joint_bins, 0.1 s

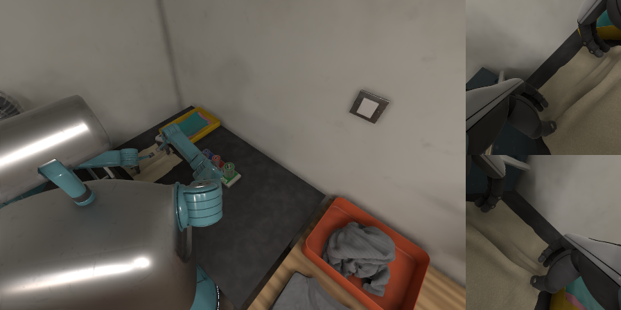R joints 53 7 -42 67 34 -62 -2, 608 -38 33, 0 0 -100, 80 59 0, 31, tips 15 24 124, 21 70 125, 4 70 125. L joints 78 19 -100 96 36 -95 120, 503 101 33, 1 1 -100, -81 -58 -1, 32, tips 15 -24 124, 21 -70 125, 4 -71 125. Torso joints 306. Base. Camera -204 -274 903, 64 -10 -76, -15 -99 1

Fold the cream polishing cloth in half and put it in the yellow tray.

128 127 128 126 128 130 127 83 128 128 128 128 128 128 128 128 128 127 128 128 126 127 129 128 85 128 128 128 128 128 128 128 128 128 128 128 128 128
